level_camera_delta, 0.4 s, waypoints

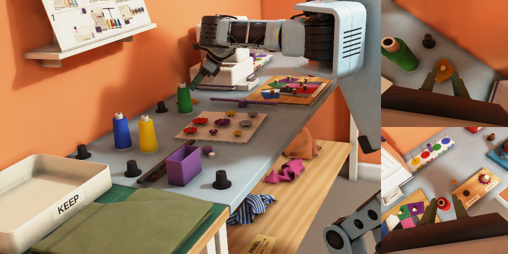R 496 373 1956, -38 76 52, 82 0 58, 36. L -36 480 1740, -66 75 6, 7 -1 100, 36. Base. Camera 551, -3 35 94, 100 10 0

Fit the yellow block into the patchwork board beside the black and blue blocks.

L475542500 B500500500
